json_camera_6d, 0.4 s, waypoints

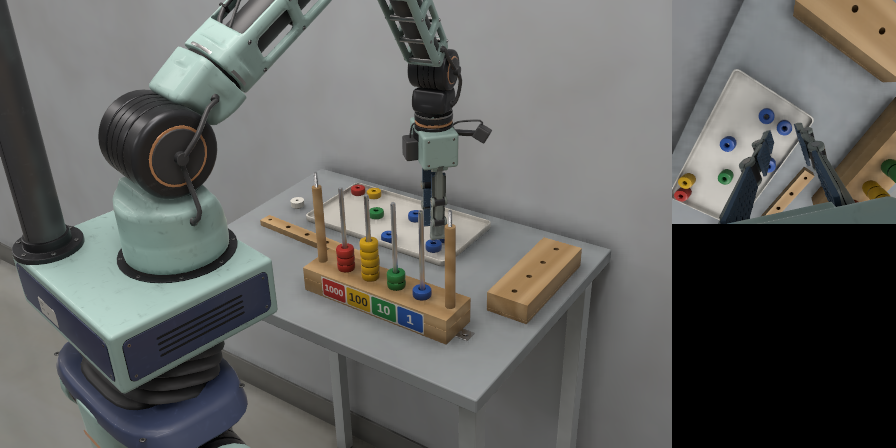R 173 -5 1462, 6 87 48, 16 47 -87, 39. Base. Camera 781, -7 -87 -49
{"arm": {"position": [0.173, -0.005, 1.462], "rotation": [0.985, -0.127, 0.113, 0.161, 0.470, -0.868], "gripper": 0.039}, "base": [0.000, 0.000, 0.000]}

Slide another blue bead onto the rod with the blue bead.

{"arm": {"position": [0.175, 0.022, 1.477], "rotation": [0.985, -0.130, 0.111, 0.160, 0.472, -0.867], "gripper": 0.039}, "base": [0.000, 0.000, 0.000]}
